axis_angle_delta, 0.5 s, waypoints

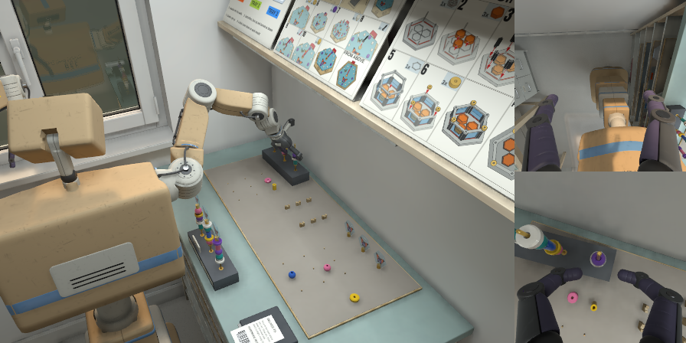R 280 -757 130, 14 -49 -86, -96 -27 0, 48, tips 0 -33 131, 0 32 131. L 398 98 320, 0 0 -100, 0 -100 0, 126, tips 0 75 146, 0 -74 147. Base. Camera -953 -87 1001, 77 -32 -56, -42 -91 -5

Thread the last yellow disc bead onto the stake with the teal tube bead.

right position: -14.2 4.6 -0.4; rotation: -0.01 -0.01 -1.00 17.3; gripper: 4.8; thumb: 0.0 0.0 0.0; index: 0.0 0.0 0.0
left position: 0.0 0.0 0.0
base: 0.0 0.0 0.0
